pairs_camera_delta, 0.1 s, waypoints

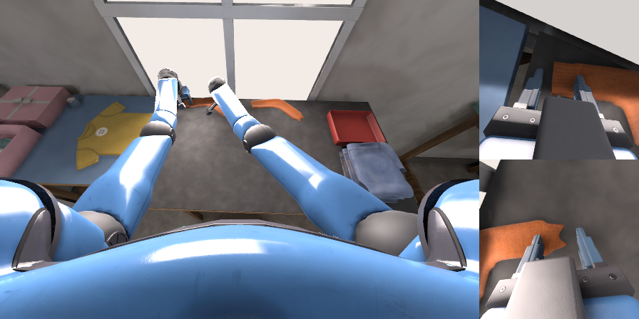R -51 -240 854, 17 23 96, 71 64 -28, 56. L -304 -318 896, -1 12 99, 99 -16 3, 53. Base. Head 0 62. Camera 658, 0 -47 -88

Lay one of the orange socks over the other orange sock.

R: position x=+0 y=+1 z=+2 rotation rx=-0.1 ry=+0.0 rz=+0.0 grip=+1 | L: position x=+0 y=+1 z=+3 rotation rx=-0.2 ry=+0.1 rz=+0.0 grip=+1 | base forward=+0 left=+0 turn_left=+0.0 | head pan=-0.5 tilt=-0.2
